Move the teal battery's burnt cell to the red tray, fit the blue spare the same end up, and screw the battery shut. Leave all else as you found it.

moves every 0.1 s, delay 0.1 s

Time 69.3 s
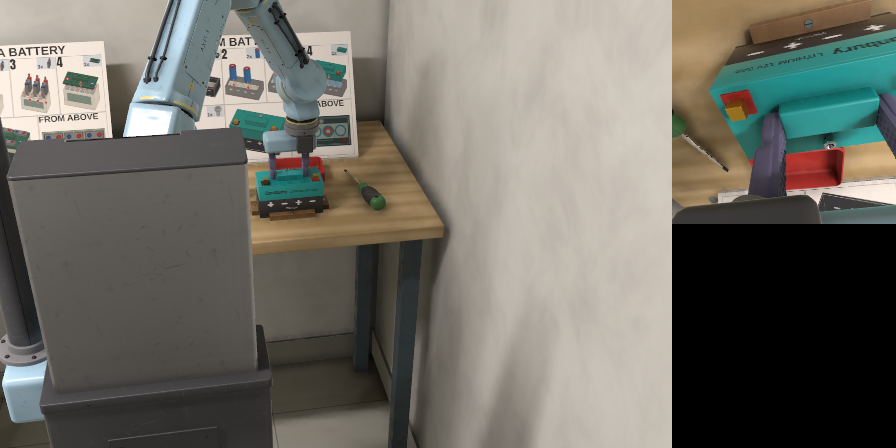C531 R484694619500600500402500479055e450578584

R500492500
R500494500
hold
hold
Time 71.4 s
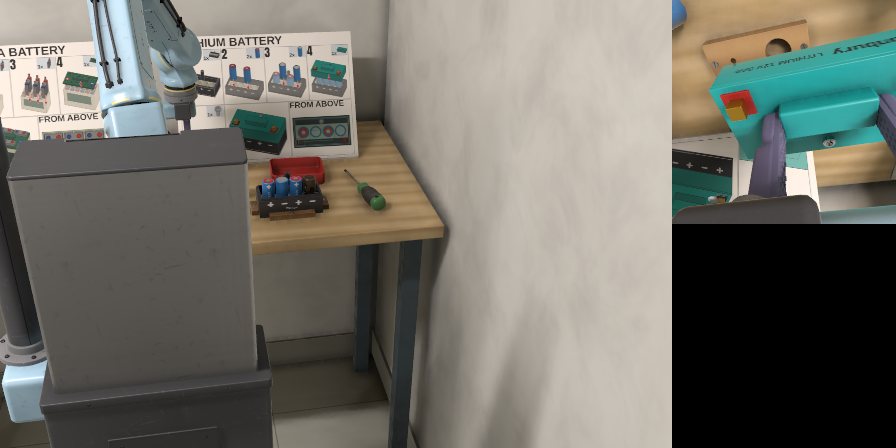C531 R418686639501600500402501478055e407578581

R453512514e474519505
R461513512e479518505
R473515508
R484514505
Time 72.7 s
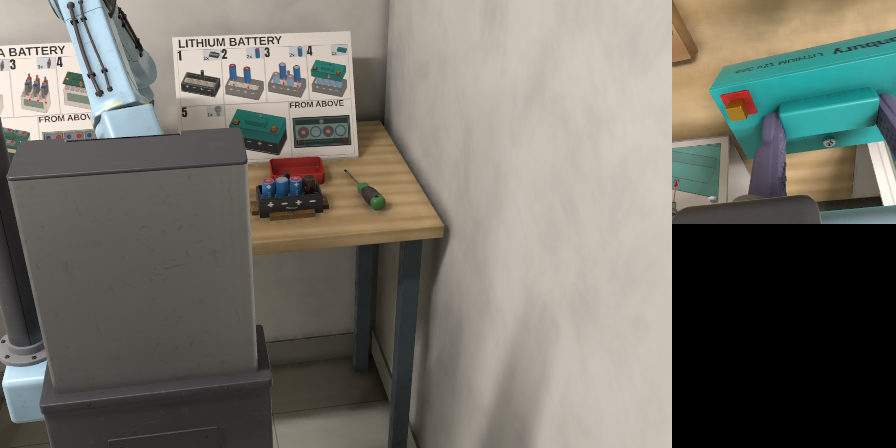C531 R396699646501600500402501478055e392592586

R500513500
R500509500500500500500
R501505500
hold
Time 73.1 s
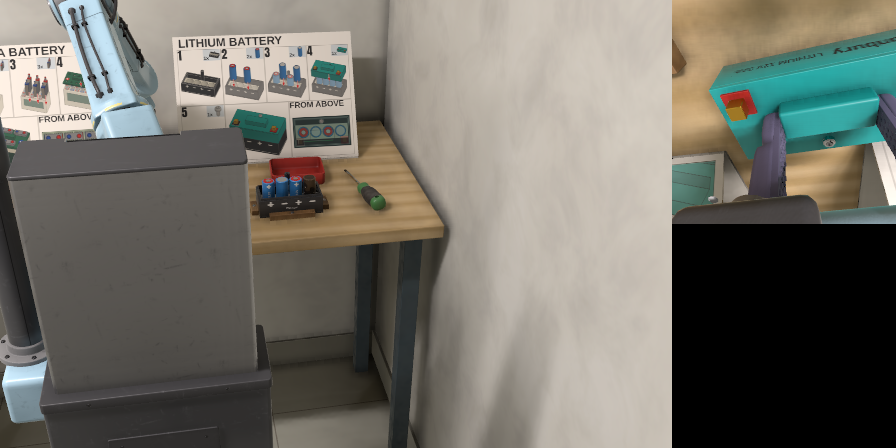C531 R396705646500600500402500479055e391596589

hold
hold
R500501499500500500511
hold
hold
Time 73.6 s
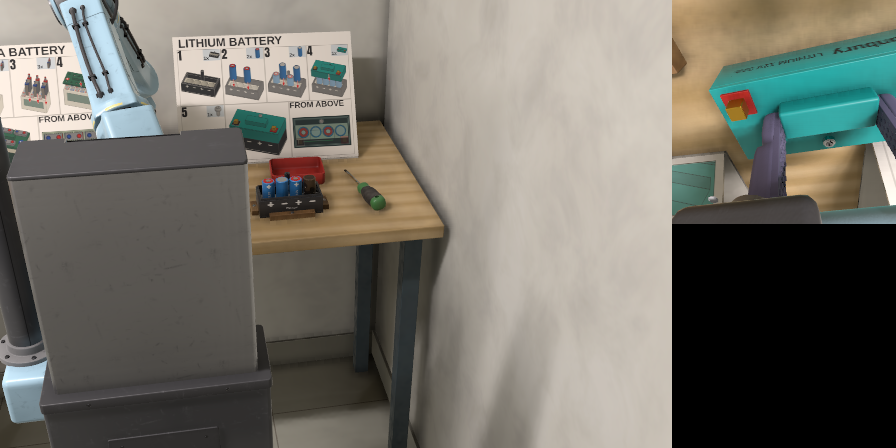C531 R396705646500600500402500479055e392596589

hold
hold
R502500501
R503500501
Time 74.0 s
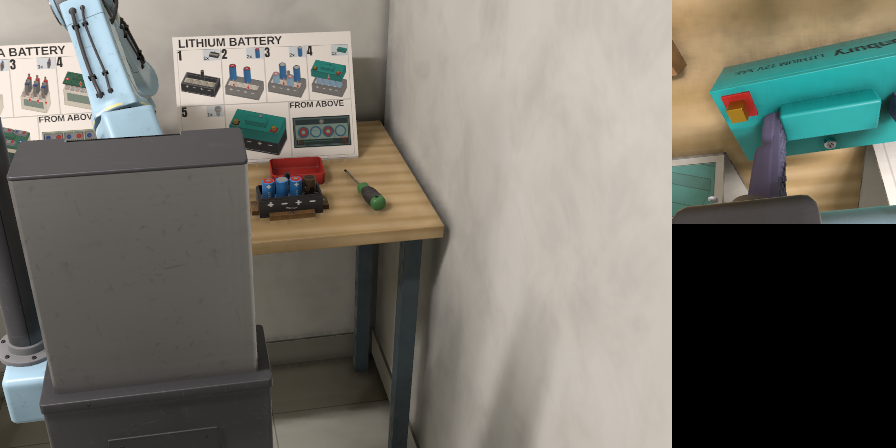C531 R396705646500600500402500479066e392596589

hold
hold
R500500500
hold
R500494500
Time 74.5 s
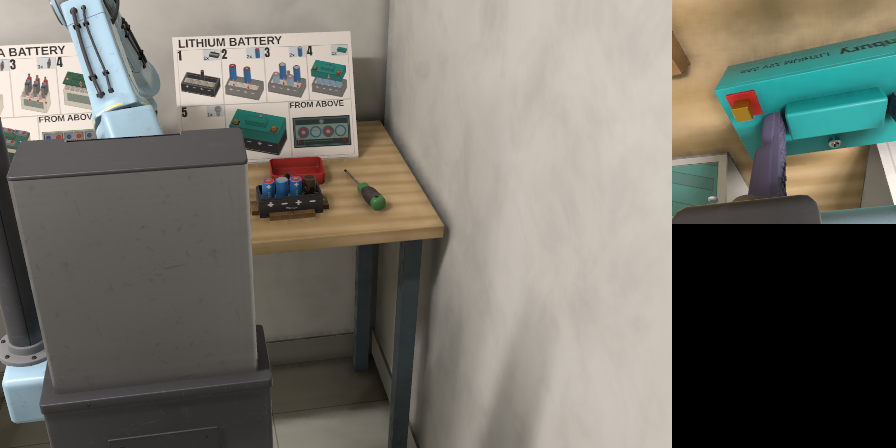C531 R397705646500600500402500479066e392596589

R500484500
R503479499500498500500
R509480498500496499500
R518483496500492500500
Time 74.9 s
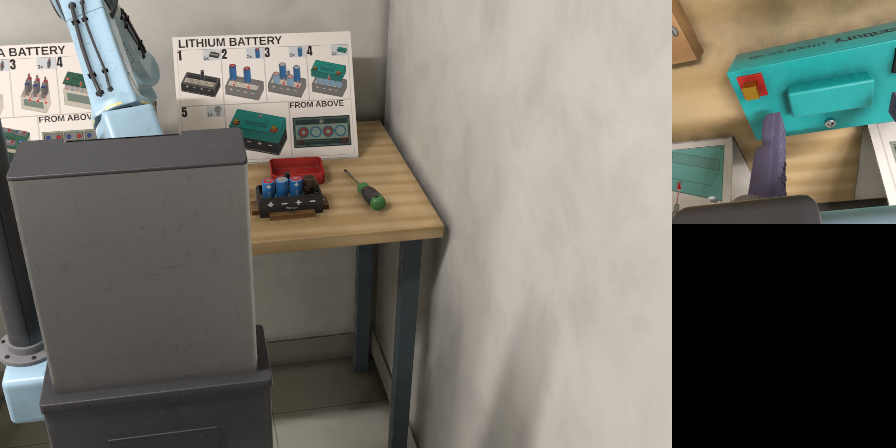C531 R397699646500600500403500478066e393592587

R528485494500486500500
R540486491500480500500
R550488488500475500500e543479498
R557490487500472500469e550480498
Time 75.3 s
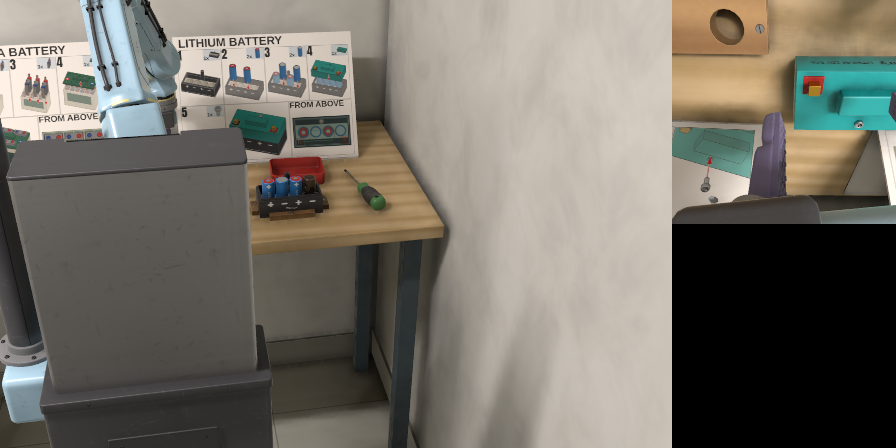C531 R412692642501600501411501454066e402585585

R562492486500470500500e552483497
R562494485499469500500e551487496
R563496484499468499500e552490495
R564498485500468499500
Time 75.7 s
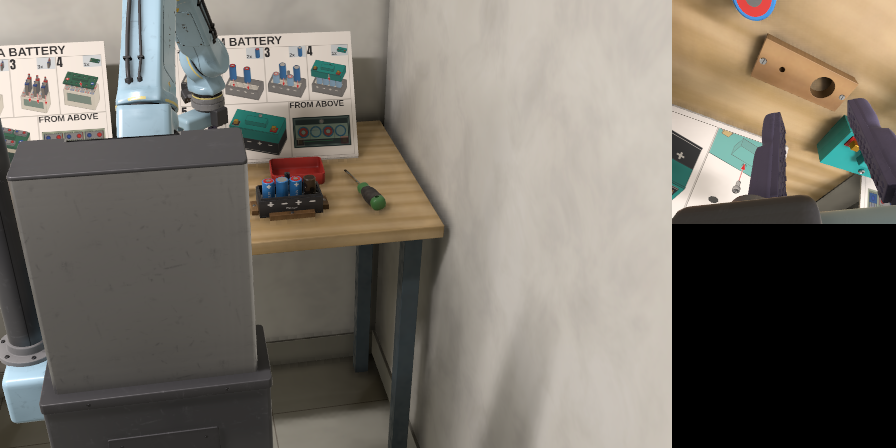C531 R438689636500600500441500419035e424577584

R563499485500469500500
R563501485500469500500
R560502486500470500500
R553503487499473500500
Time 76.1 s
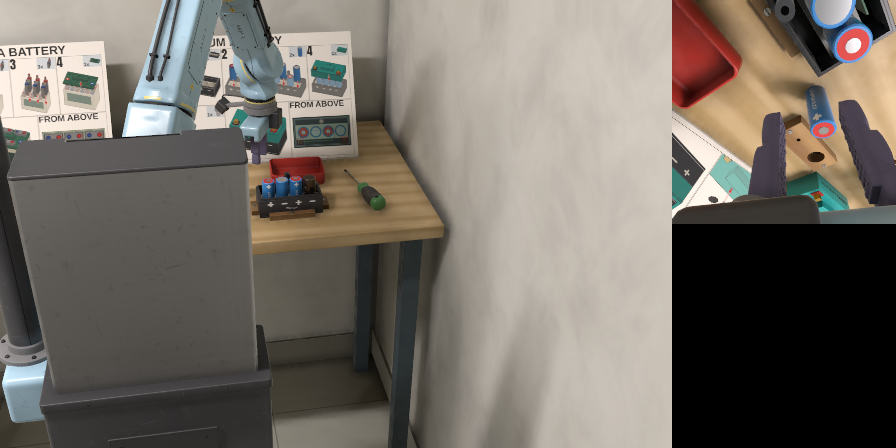C531 R465689629500600501484501401035e447575581

R547504488499477500500
R536506491500482499500
R526508494500487499500
R515507497500492500500
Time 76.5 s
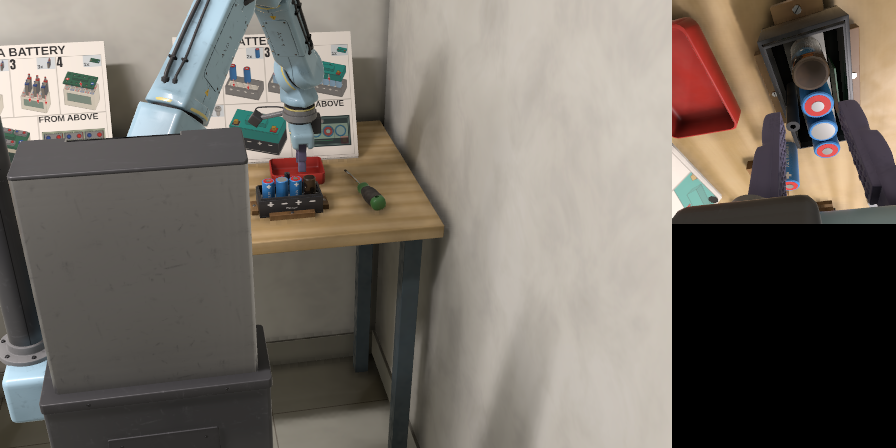C531 R484691625500600500517500401035e463577577

R507504498
hold
hold
hold
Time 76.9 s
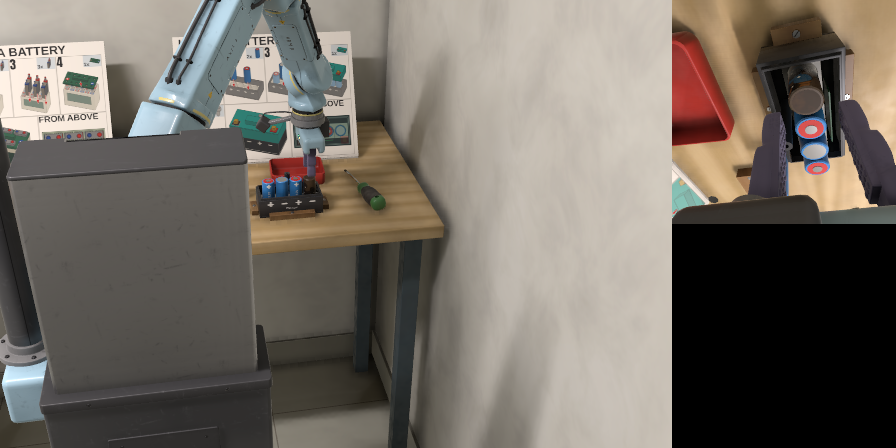C531 R487692624500600500522500402035e467578577

R500510500
R500520499
R500521498
R500514497
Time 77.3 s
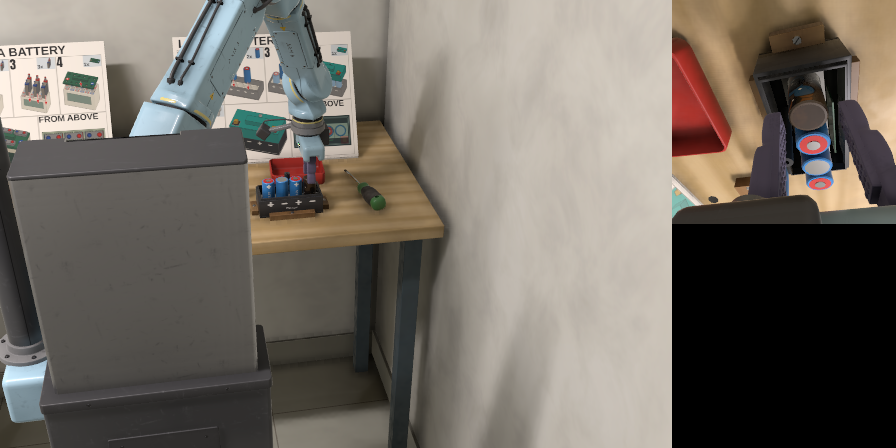C531 R487698624500600500521500402035e467581579

R500507498
hold
hold
R500500500500500500476
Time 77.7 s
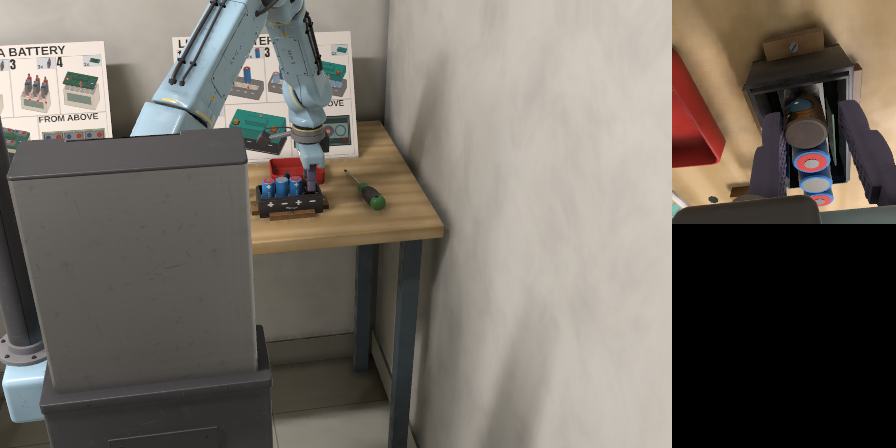C531 R487701623500600500521500402035e468583581

hold
hold
hold
hold
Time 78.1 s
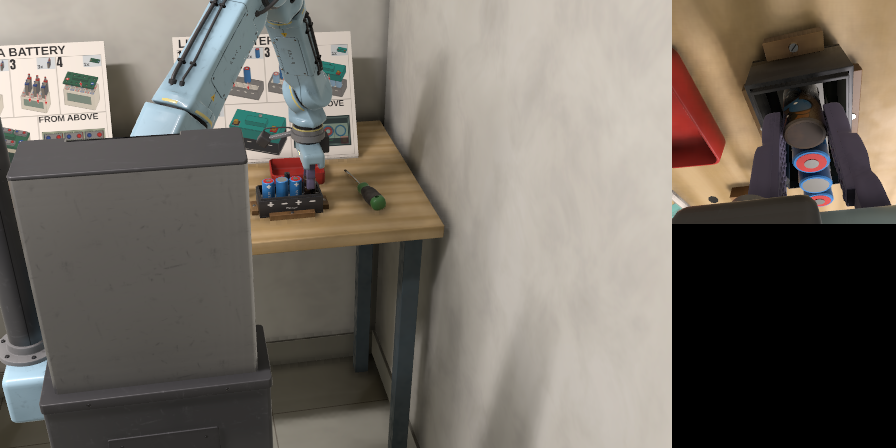C531 R487701623500600500521500402025e468583581

hold
hold
hold
R500492500
R500483500
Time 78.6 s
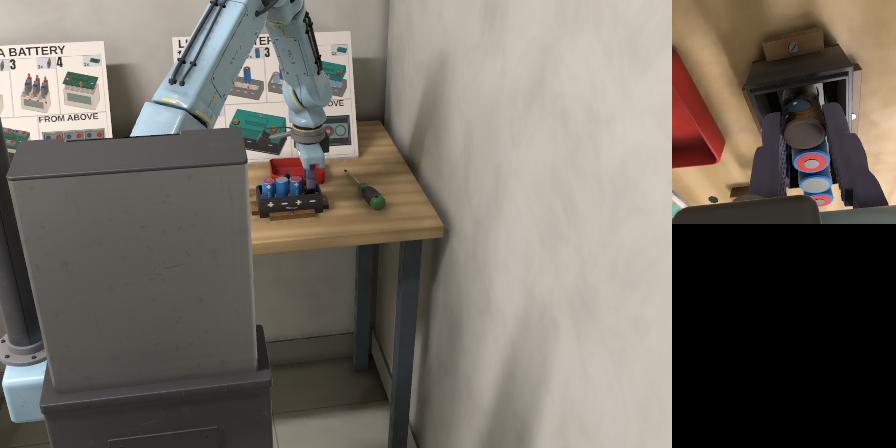C531 R487701623500600500521500402024e468583581

R500474500
R500470500e496482484
R500466500
R500467501
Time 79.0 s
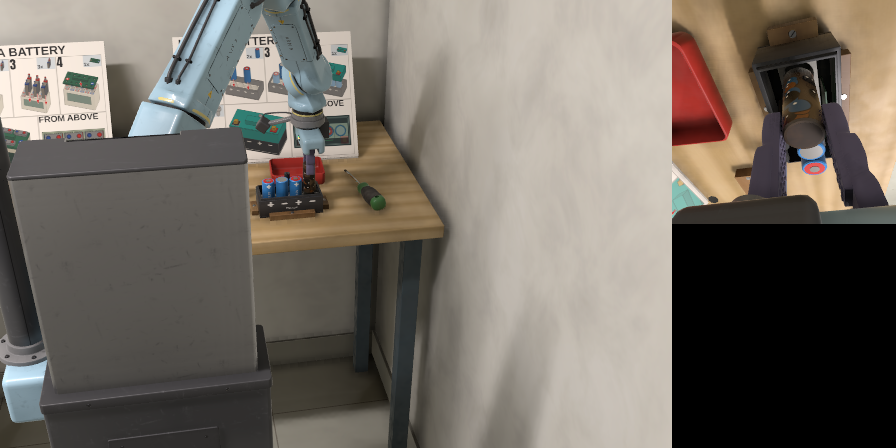C531 R487691623500600500521500402024e466577576

R496477508
R493490516
R489498526
R485501532
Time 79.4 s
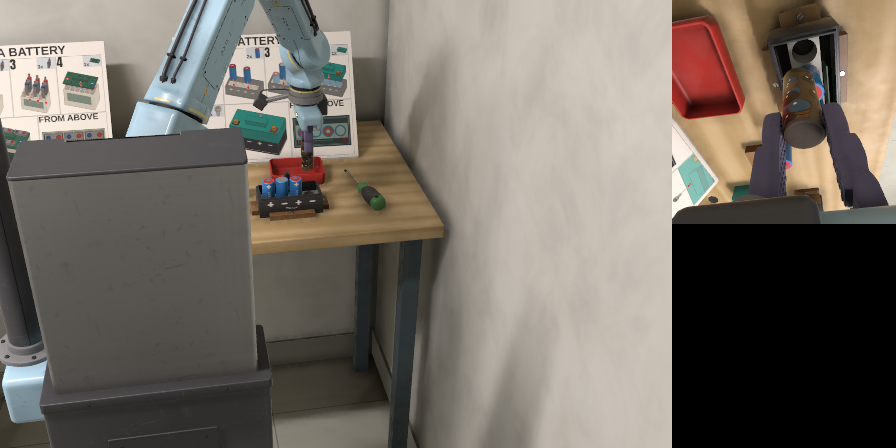C531 R485681627500600500521500402024e463573573

R482504539
R481509542
R483513538
R485516532
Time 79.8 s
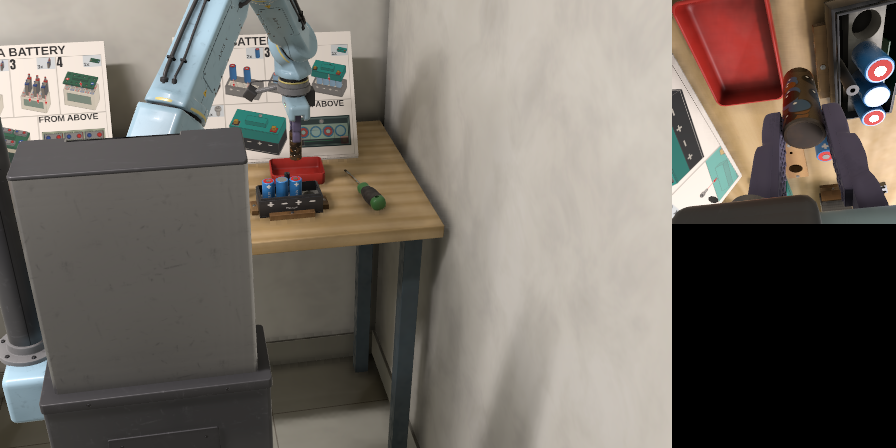C531 R478683643500600500521500402024e459581583

R491518521
R496517511
R498510504
hold
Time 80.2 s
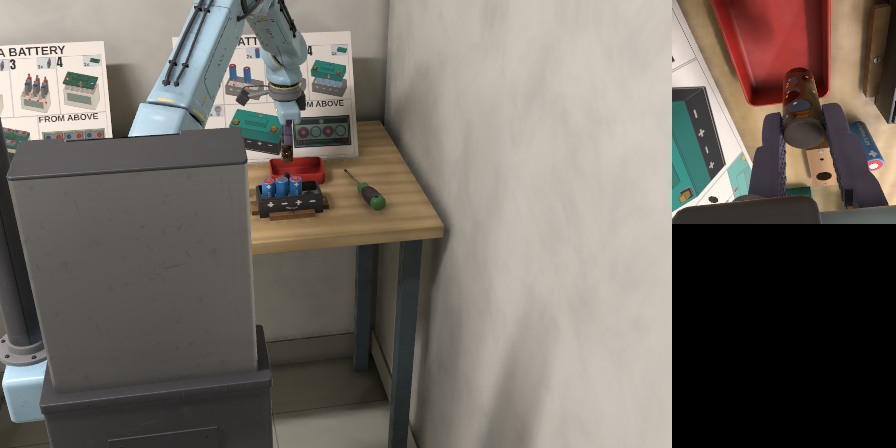C531 R474690653500600500521500402024e457590591

hold
hold
R500513500e505507503
R500525500
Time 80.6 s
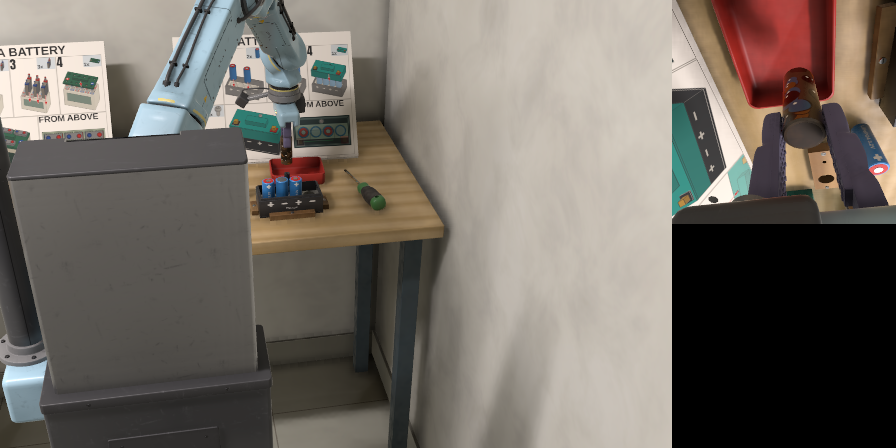C531 R473691653500600500521500402024e457590591

R501526500
R500517500
R500508500
hold
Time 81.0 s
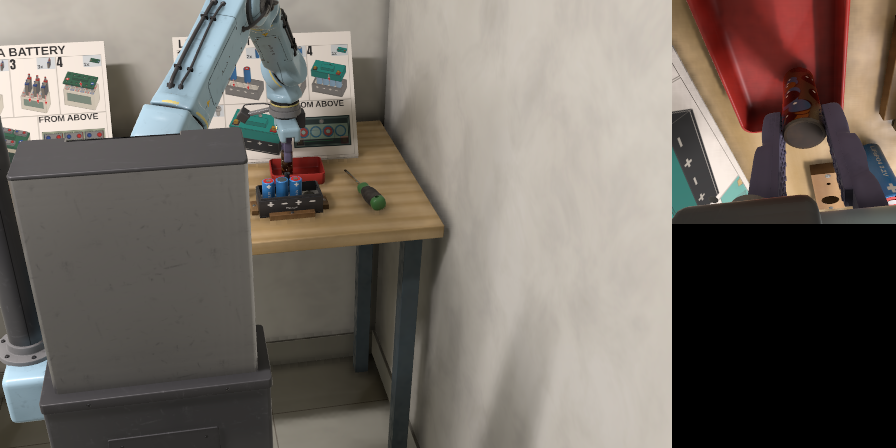C531 R473700653500600500521500402024e459596594

hold
R500501500500500500515
hold
hold
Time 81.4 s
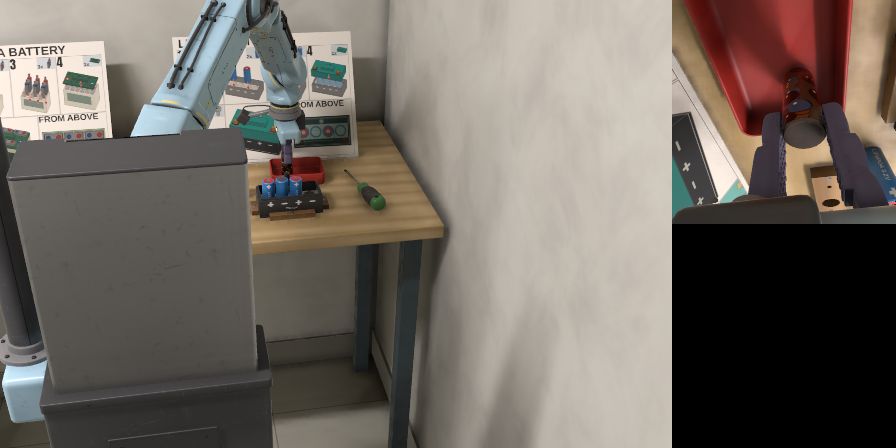C531 R473701653500600500521500402027e458596594

hold
hold
R499500502
R499500503
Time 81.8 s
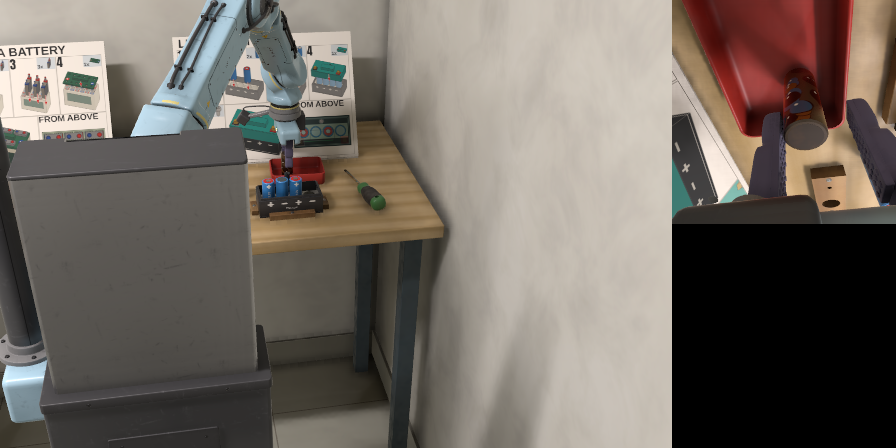C531 R473701653500600500521500402040e459596594

hold
R500499501
hold
R500500501
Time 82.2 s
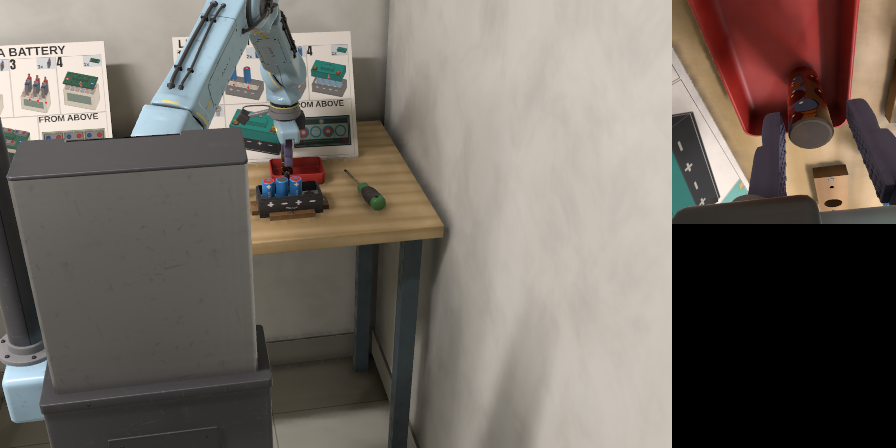C531 R473701654500600500521500402040e458597594

R500498500
R500487500
R500477500500499500500
R497479497500494502500
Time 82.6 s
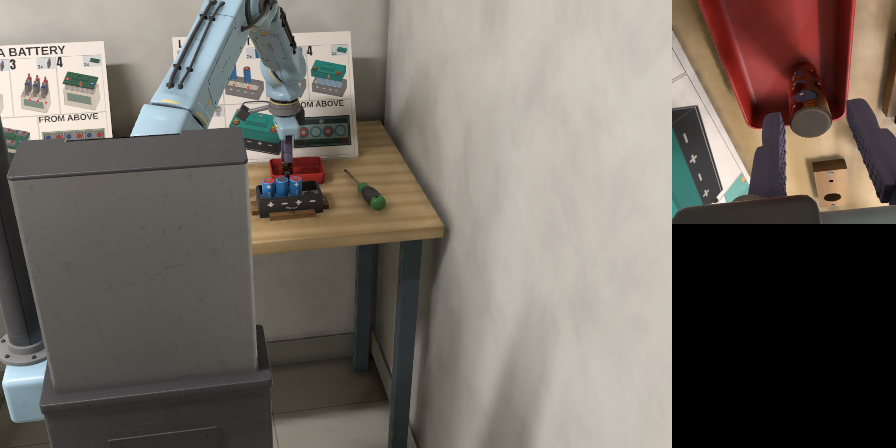C531 R473697654500600500521500402040e458595594

R494487495499488505500
R491492491497482508500
R488494488495476509500
R485495485493469510500
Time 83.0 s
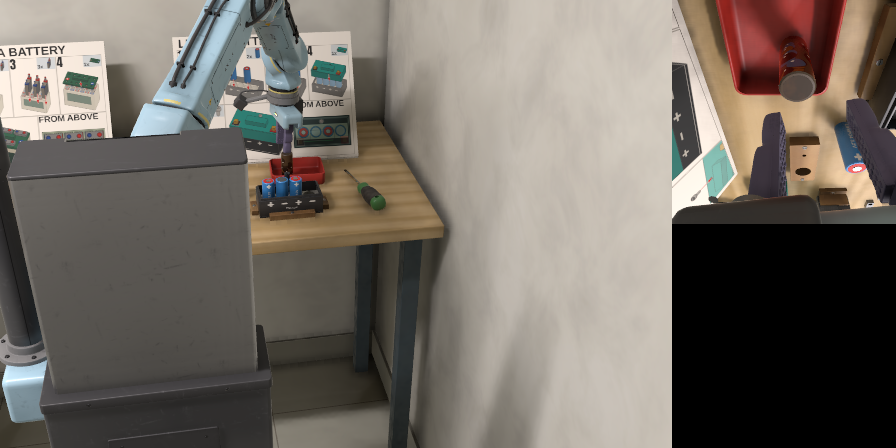C531 R470692651492600496542500409040e461591590

R483496483491465512500
R482497481489461512500
R482498479487460510505
R483498479485460508500e494513510
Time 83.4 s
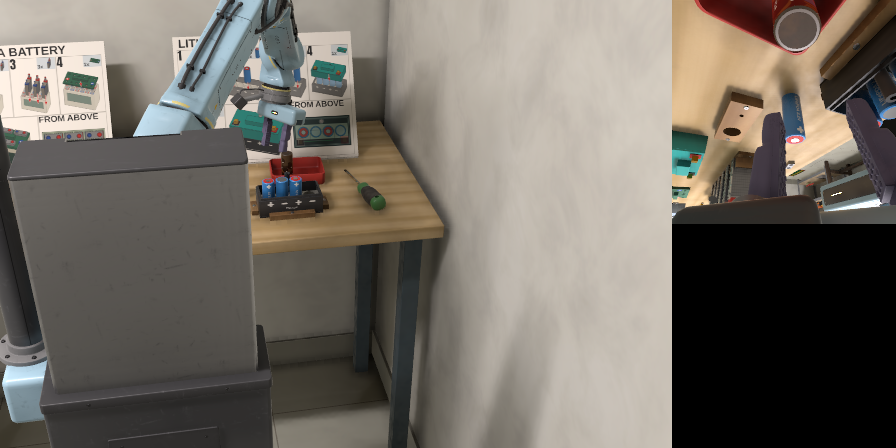C531 R463690643483595474583499444040e465593590

R484498479484459506500e487512512
R485500479483459503500e478510514
R485500480483459500500e470507514
R487501481483459497500e465504512
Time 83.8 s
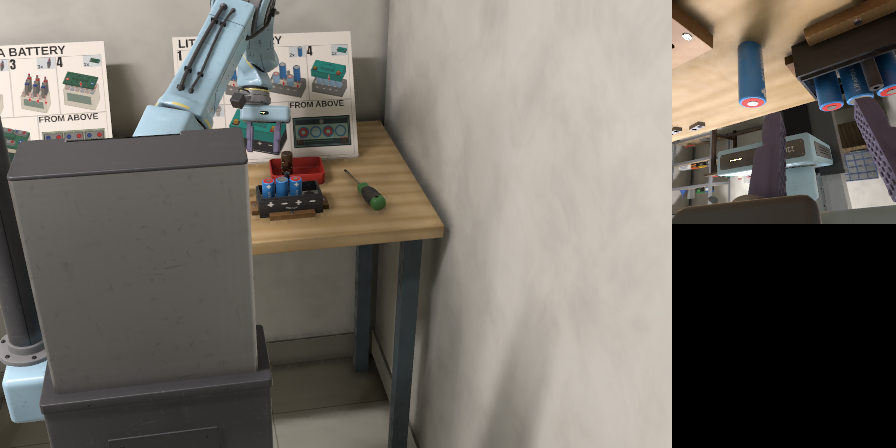C531 R456689634501585447600499502045e460598595

R487501482483459495500e461501510
R488501483485460493500e460498507
R489502485487462491500e460497504
R490503488489467491500
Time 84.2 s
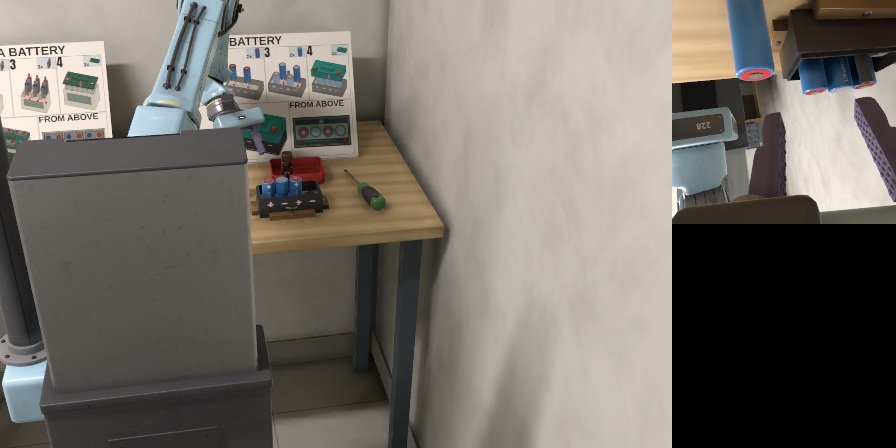C531 R451689626543569441581500559045e444599599

R491505490491472491500
R493507493494478493500
R495508495497484495500
R498506497499491497500
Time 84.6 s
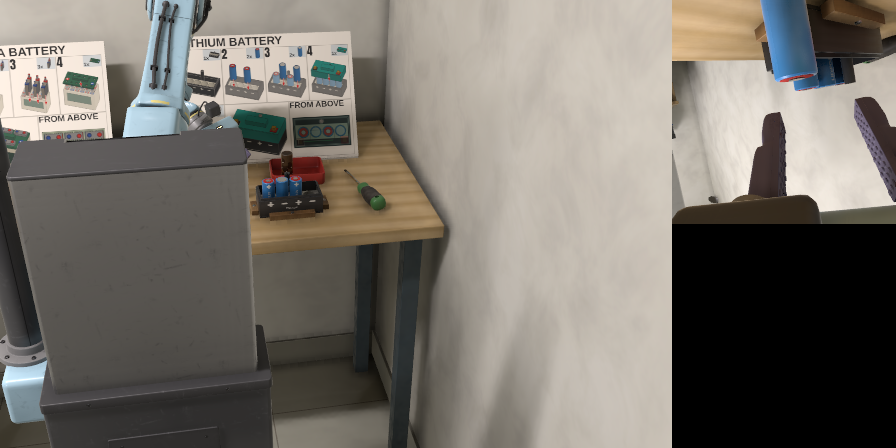C531 R448691623569557454555500583045e430598599

hold
hold
R500500501
R500502501
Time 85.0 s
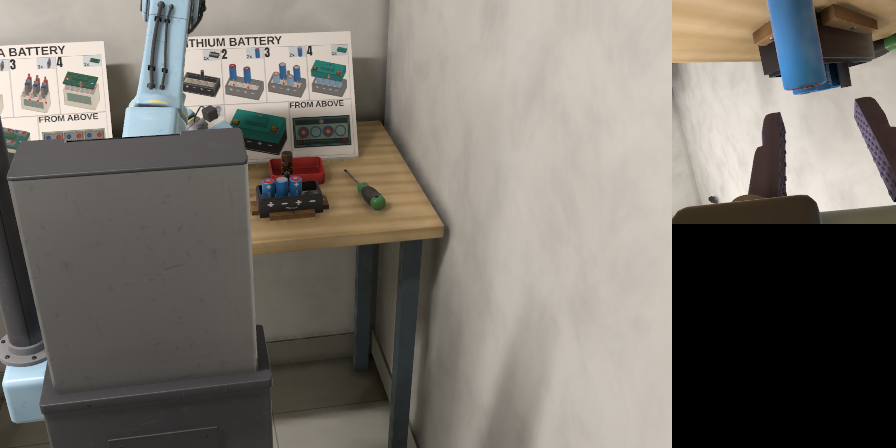C531 R447693622573554460548500588045e428598599

R501512501
R502522501
R502523502
R501517502
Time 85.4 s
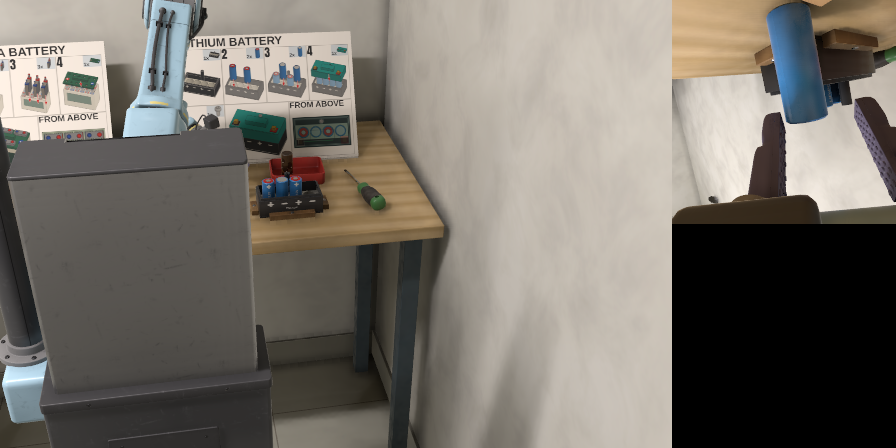C531 R448699623573554459549500587045e428602601

R500509502
hold
hold
R500500500500500500466
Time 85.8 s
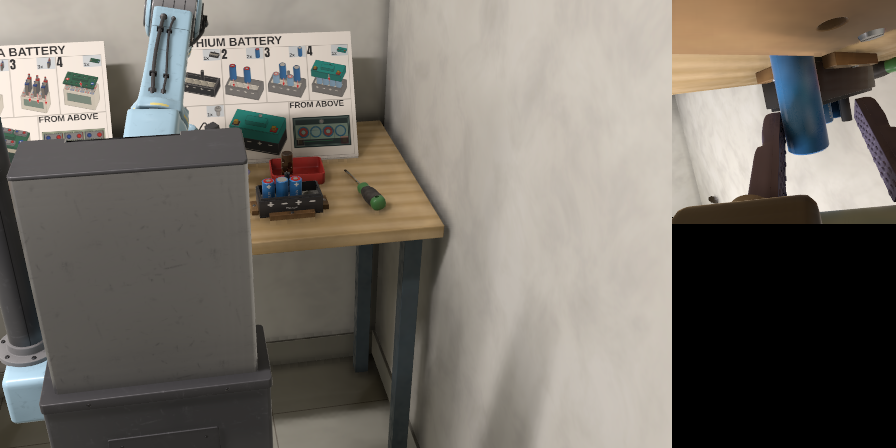C531 R448702623573554459549500587045e427606603

hold
hold
hold
hold
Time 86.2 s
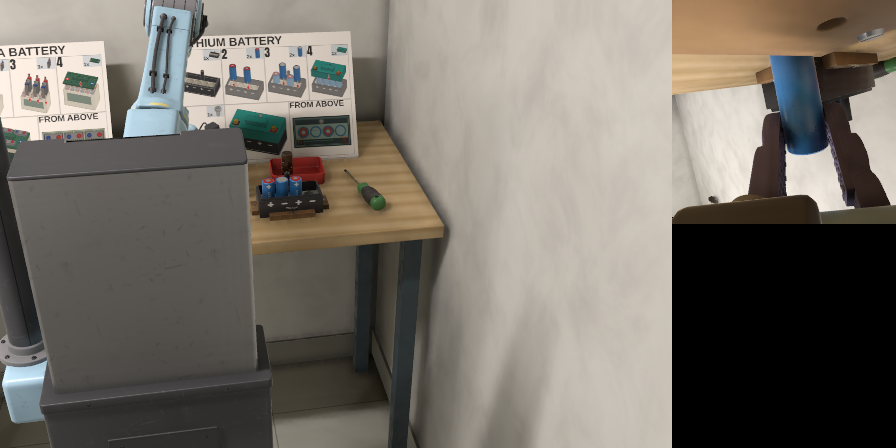C531 R448702623573554459549500587025e427606603

hold
hold
hold
R500492497499508500500
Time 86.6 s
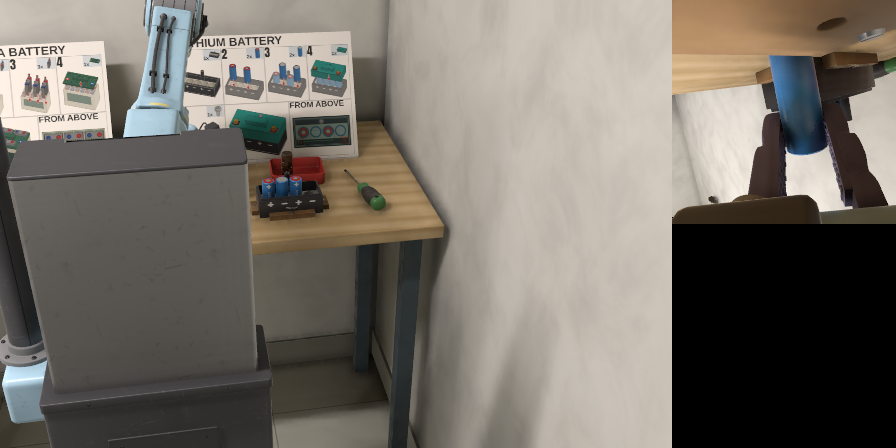C531 R448702623573554459549500587024e427606603

R499485495499517500500e512497499
R499485493500526500500
R498489491500533500500
R496492489500538500500
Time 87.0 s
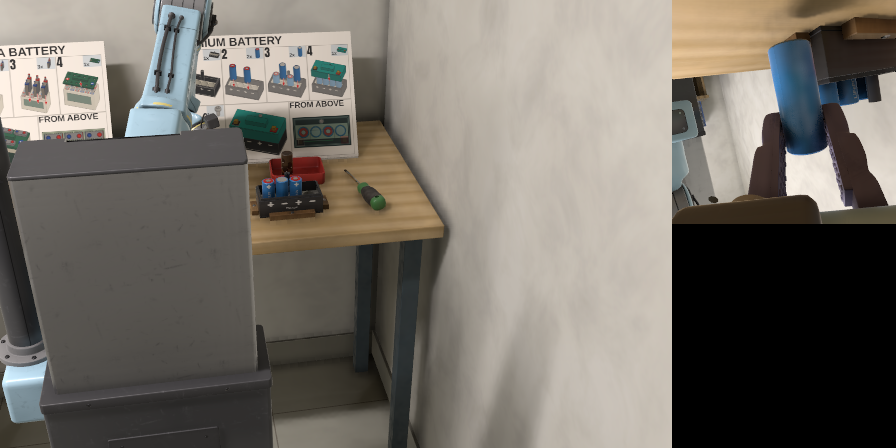C531 R448697621559554440572500570024e432606603

R495493488500542500500
R495494489500544501500
R495495491500545501500e542501494
R494496491500545500500e543497490
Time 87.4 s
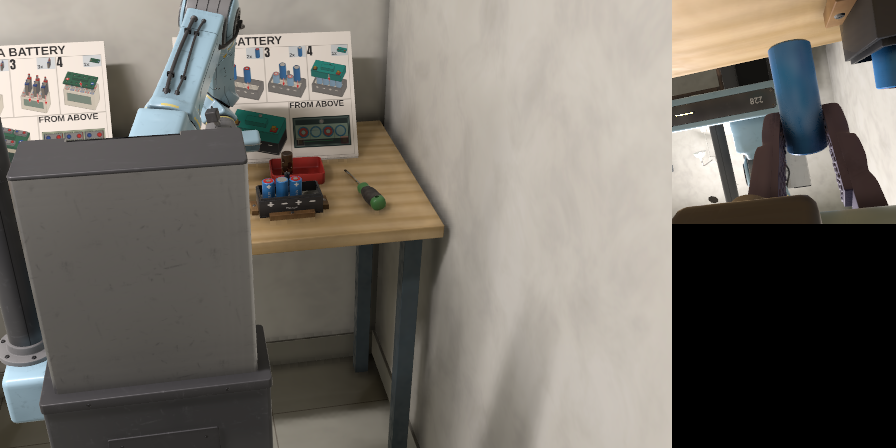C531 R445694616513555417599500515024e443607603

R494497492501545500500
R494498493503544499500
R496498495504544498500
R497499495506544495500
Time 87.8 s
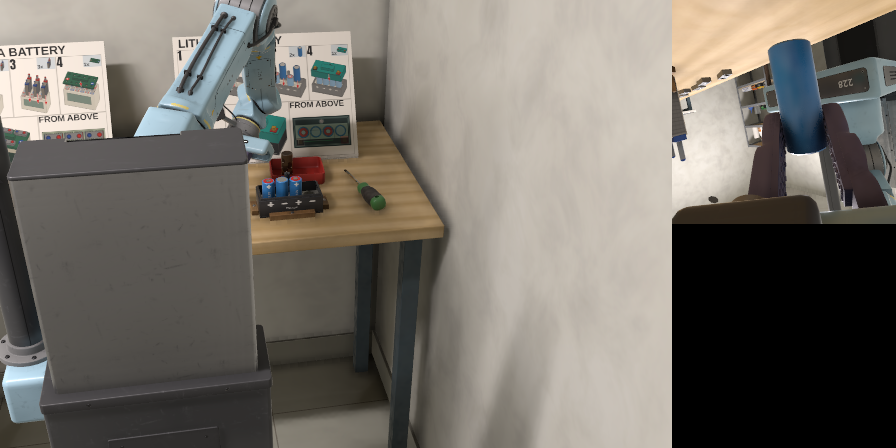C531 R443693613466557425591500459024e460604598

R498500495508543492500
R500501495508543488500
R502502495508541484500
R503503493506539479500
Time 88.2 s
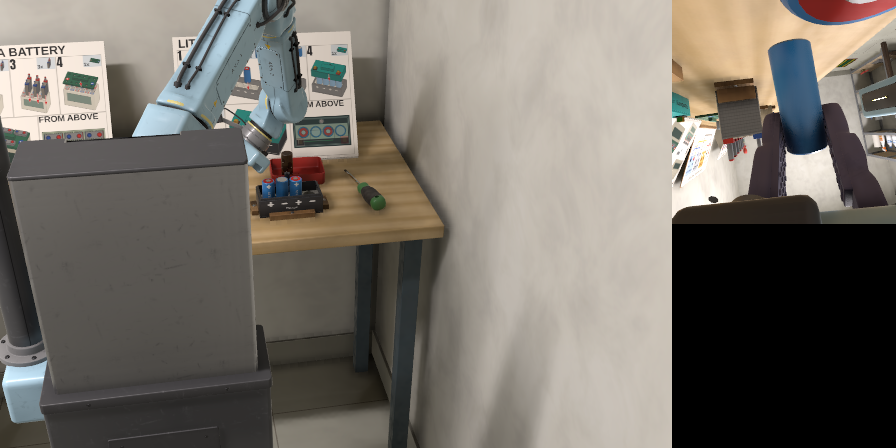C531 R442694611436571471541499409024e467590587

R505504491504535476500
R507506489502528473500
R508507487500522469500
R507507487498515470500
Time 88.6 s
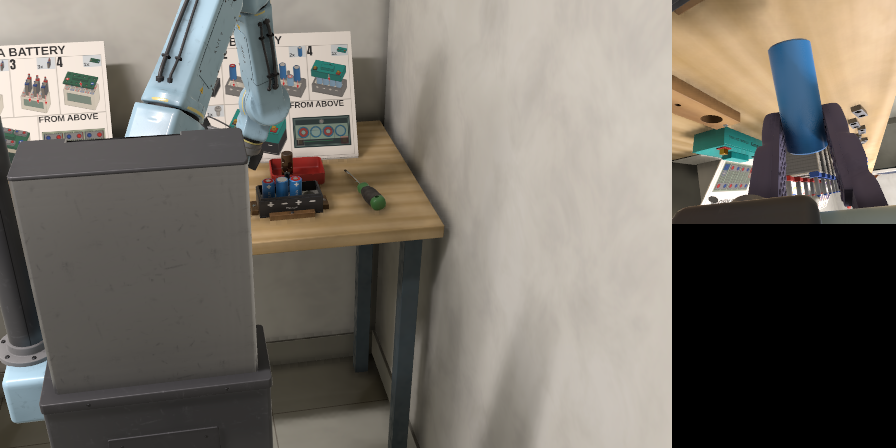C531 R444696607461592502494499400024e457575578

R505506488497507475500e452493503
R505506491496502478500e454499506
R505506491496500479500e449504508
R503507491496499479500e442509509
